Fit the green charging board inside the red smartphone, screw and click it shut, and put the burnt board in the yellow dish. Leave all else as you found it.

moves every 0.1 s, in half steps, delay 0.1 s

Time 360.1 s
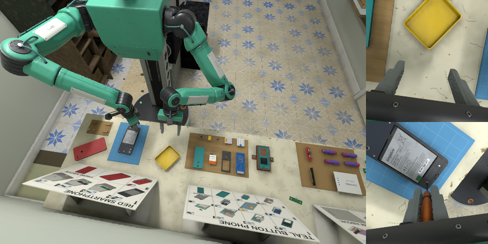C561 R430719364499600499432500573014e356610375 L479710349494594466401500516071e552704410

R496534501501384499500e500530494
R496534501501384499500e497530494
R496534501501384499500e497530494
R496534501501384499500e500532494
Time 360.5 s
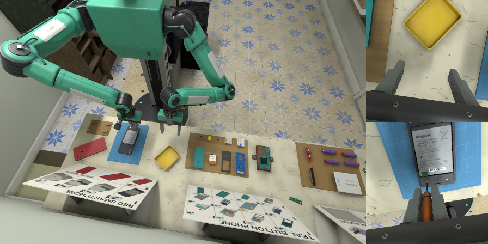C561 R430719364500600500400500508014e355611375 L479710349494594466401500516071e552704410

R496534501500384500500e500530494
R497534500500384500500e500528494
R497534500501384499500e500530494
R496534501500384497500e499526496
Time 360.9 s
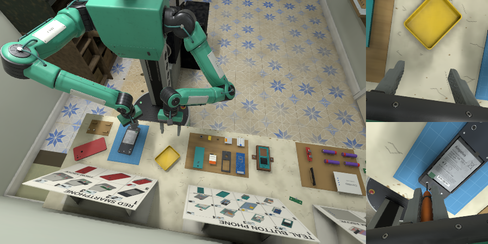C561 R430719364499600500428499431014e354613374 L479710349494594466401500516071e552704410

R496534501500384497500e499526496
R496534501499384499500e501524496
R496534501500384500500e506526494
R496534501500384500500e499526496
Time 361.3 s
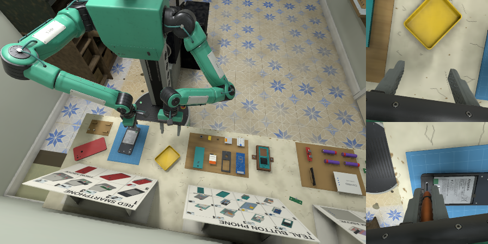C561 R430719364499600500504500400014e353615374 L479710349494594466401500516071e552704410

R496534501501384499500e501526496
R496534501500384497500e501526496
R496534501500384497500e501524496
R496534501499384499500e501526496
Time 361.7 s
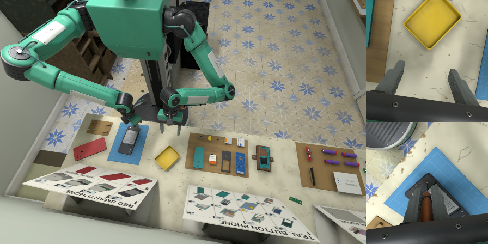C561 R430719364499600500584501445014e353616374 L479710349494594466401500516071e552704410

R496532501499392499500e504524496
R496514501500430500500
R497498500
R497492500
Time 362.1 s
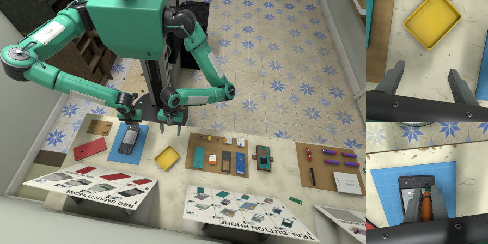C561 R430719364499600500600501494014e352616374 L479710348494594466401500516071e552704410

R499488501
hold
hold
hold
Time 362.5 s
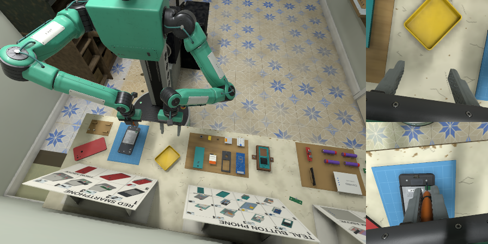C561 R430718364499600500600501494014e352615375 L479710348494594466401500516071e552704410

hold
hold
R497498503500518500500
R496498504500540500500
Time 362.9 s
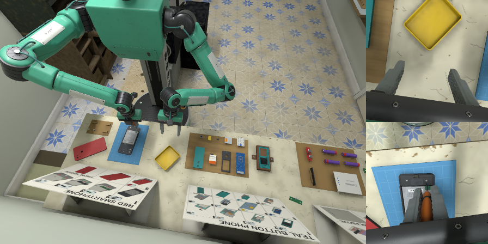C561 R430718364499600500600501493014e352615375 L479710348494594466401500516071e552703410

R493500504500568500500
R492500503500590500500e499496501
R490500501500602500500e497488503
R490498501497604500500e497490503
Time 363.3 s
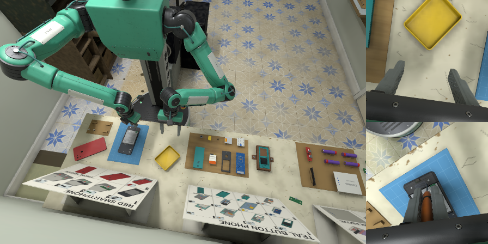C561 R428718364499600500575501434014e351613375 L479710348494594466401500516071e552704410

R492498503499606501500e499494501
R489500503500606500500e499496501
R489500503500606500500
R489500503499606501500
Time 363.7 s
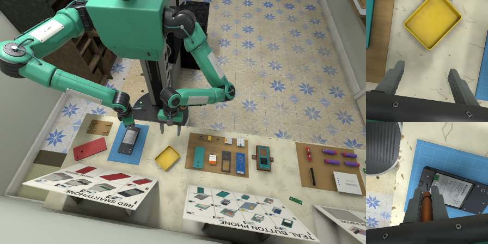C561 R427718364500600500507500400014e350611376 L479710348494594466401500516071e552703410

R489498503499606501500
R489498503499606501500e497490503
R487498504500606500500e500490503
R487500504500606500500e500488503
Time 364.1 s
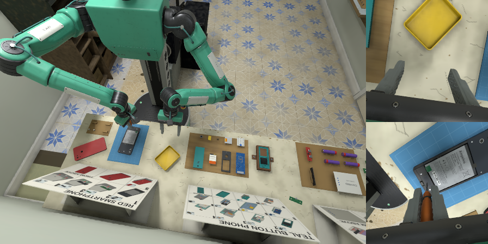C561 R424718364499600500435500424014e350609376 L479710348494594466401500516071e552704410

R487500504499606501500
R487498504499606501500
R489498506499606501500
R490500504500606500500
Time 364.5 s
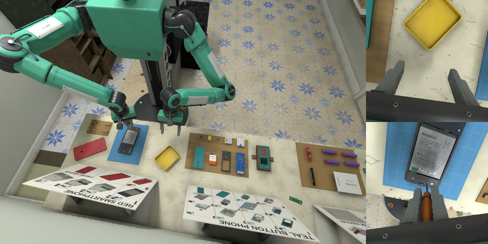C561 R422718365499600500400499492014e350606377 L479710348494594466401500516071e552703410

R490500504500606500500e506488503
R489498506499606501500
R489498506499606501500
R490498507500602500500
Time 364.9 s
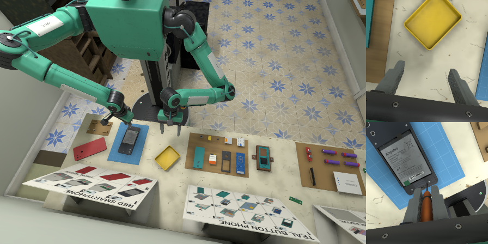C561 R420718365499600499424500565014e351603378 L480710348494594466401500516071e552704410

R490498504500580500500
R494500503500554500500
R497500503500528500500
hold
